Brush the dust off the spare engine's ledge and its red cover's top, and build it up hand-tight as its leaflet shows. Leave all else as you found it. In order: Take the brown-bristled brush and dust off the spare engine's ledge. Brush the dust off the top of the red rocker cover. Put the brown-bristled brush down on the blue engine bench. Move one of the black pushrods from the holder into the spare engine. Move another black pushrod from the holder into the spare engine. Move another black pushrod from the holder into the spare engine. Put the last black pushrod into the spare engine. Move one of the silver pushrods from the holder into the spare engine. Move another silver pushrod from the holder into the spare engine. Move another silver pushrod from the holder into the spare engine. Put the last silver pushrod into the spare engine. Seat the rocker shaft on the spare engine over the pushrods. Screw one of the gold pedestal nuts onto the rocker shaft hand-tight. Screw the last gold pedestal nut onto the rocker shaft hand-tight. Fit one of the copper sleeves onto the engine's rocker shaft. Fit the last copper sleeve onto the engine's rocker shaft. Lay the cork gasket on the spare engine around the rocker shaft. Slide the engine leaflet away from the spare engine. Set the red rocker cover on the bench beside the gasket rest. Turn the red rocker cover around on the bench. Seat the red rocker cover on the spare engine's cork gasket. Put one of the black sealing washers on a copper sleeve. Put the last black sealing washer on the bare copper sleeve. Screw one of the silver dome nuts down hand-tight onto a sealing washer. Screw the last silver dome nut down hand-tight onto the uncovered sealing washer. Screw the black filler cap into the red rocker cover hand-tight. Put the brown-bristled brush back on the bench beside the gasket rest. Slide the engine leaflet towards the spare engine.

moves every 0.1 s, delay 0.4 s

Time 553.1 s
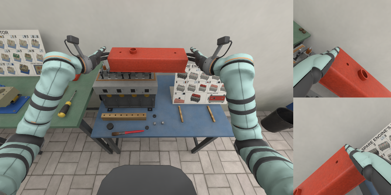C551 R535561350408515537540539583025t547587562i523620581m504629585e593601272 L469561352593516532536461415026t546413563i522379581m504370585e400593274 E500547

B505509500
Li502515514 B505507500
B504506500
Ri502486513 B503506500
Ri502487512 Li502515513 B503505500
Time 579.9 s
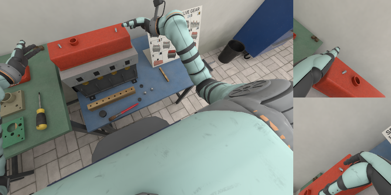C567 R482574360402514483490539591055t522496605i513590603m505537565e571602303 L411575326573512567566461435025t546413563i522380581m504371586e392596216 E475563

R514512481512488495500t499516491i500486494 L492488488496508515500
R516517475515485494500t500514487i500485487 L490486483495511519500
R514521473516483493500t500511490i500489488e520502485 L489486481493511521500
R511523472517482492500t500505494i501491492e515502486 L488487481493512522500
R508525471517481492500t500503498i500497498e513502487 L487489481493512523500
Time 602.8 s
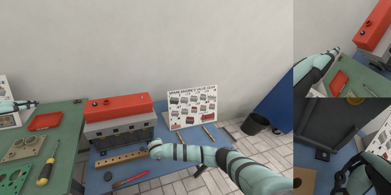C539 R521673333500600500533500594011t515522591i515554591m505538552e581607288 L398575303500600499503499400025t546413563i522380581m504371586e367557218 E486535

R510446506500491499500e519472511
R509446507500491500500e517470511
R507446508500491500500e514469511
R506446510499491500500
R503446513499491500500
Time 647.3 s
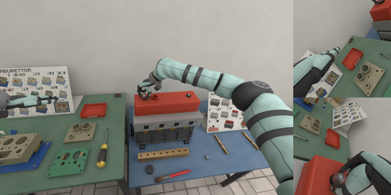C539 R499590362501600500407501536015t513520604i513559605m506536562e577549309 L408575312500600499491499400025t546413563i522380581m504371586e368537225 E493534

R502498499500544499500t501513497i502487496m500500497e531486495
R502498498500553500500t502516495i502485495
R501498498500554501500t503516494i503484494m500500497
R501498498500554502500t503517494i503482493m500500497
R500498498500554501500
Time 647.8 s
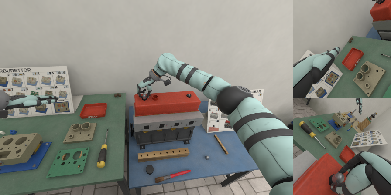C539 R499590362500600501400500503011t512522605i513554605m506536562e572553310 L408575311500600499491499400025t546413563i522380581m504371586e368537225 E493534

R500498498500554500500t503516495m500500497
R500497498501555500500
R500497498501555500500
R500498498501551500500t502512497i502487496m500500498
R499497498501531499500t501504499i501496499m499500500
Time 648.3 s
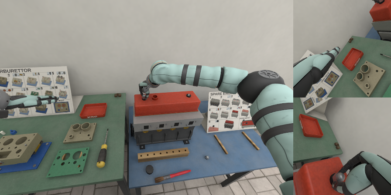C539 R499591362500600499450501587007t512525604i513553605m506536558e577538308 L408575312500600499491499400025t546413563i522380581m504371586e368537225 E493534

R500497499501511499500t500499500i500501500m500500501
Ri500501500
Rt501498500i500501500
Rt501498500i500502500
hold
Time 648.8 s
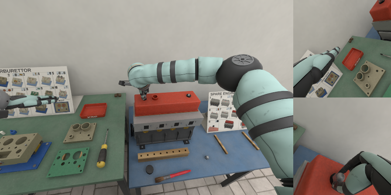C539 R499591362500600500536500593008t512525604i513554605m506536555e558529308 L408575312500600499491499400025t546413563i522380581m504371586e368537225 E493534

hold
R501498499500496500500t500499500m500500502
R501499499500477500500t500498500i500501500m500500504e519504501
R502499498500456500500m500500504
R502498498500447501500i500501500m500500502
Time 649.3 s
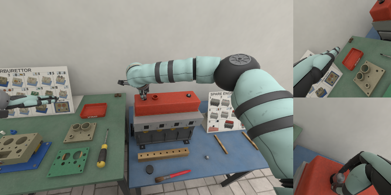C539 R499590362500600500538500592012t512522604i513557605m506536556e557529309 L408575312500600499491499400025t546413563i522380581m504371586e368537225 E493534

R503498499500446501500i500501500m499500502
R502499500500446501500
R501499500500446501500m500500502
R501498500500446501500
R501498500500446501500t501502501i500498500
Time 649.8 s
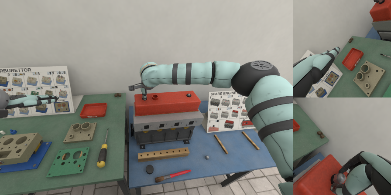C539 R499590361501600500473501596015t512520604i513558605m506536560e571533308 L408574312500600500491499400025t546413563i522380581m504371586e368537225 E493534

R501499500500445501500t501504501i500496500
R501499499500449501500i500496500
R500499498500469501500t500501500i500499500
R500498498500493501500t500507498i501494498m500500499
R501498498500522500500t501514496i502487496m500500498
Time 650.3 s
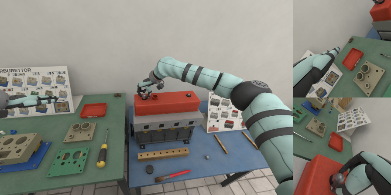C539 R499590362501600500403501526014t513521604i513558605m506536562e577548309 L408574312500600499491499400025t546413563i522380581m504371586e368537225 E493534

R502498498500545499500t502521493i503482494m500500497
R502498498500553500500t503518494i502485495e527474494
R501498498500554501500t503518494i502483494m500500497
R500498498500554501500
R500498498500554501500m500500497
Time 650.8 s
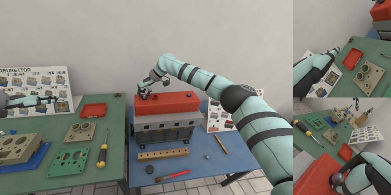C539 R499590362501600500401501513008t512524604i514554604m506536561e572552310 L408575311500600499491499400025t546413563i522380581m504371586e368537225 E493534

R500498498501554501500
R500498498501554500500
R500498499501555500500t504516494i502484494m500500497
R500497499501551499500
R500497499501531499500
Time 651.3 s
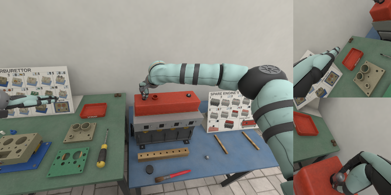C539 R499591361500600499460501592007t512526604i513554605m506536557e576536308 L408575312500600499491499400025t546413563i522380581m504371586e368537225 E493534

R500497499501511499500
Rt503516495m500501499
hold
Rt502513496i502487496
Rt501505499i501496499
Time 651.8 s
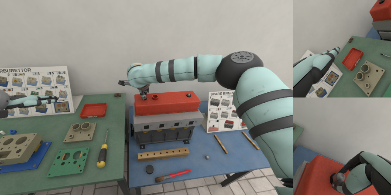C539 R499591362500600500537500593007t512525604i513554605m506536554e557528308 L408575312500600499491499400025t546413563i522380581m504371586e368537225 E493534

Rt500499500i500501500m500499501
Ri500501500
Rt500498500i500502500
Rt500498500i500502500
hold
Rt500498500m500500501
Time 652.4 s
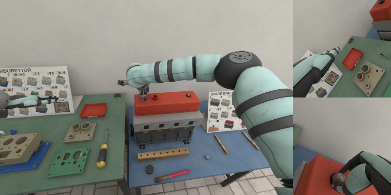C539 R499590362500600501538499593009t512524604i513555605m506537553e556527308 L408575312500600499491499400025t546413563i522380581m504371586e368537225 E493534

R502499499500496501500t500498500m500500504
R501499499500477501500i500501500m500500505e521504501
R501499499499457500500t501498500m500500505
R502499499500448500500m499500505
R503499499500445500500i500501500
R503499499500445500500
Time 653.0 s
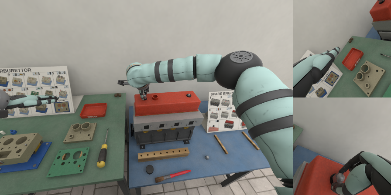C539 R499590362500600501536499593013t512521604i513557605m506536555e557527308 L408575312500600499491499400025t546413563i522380581m504371586e368537225 E493534

R501498500500446501500m500501501
R500498500500446501500
R501499500500446501500t500502500i500499500
R501499500500446501500t500504500i500496500
R501499499499449501500
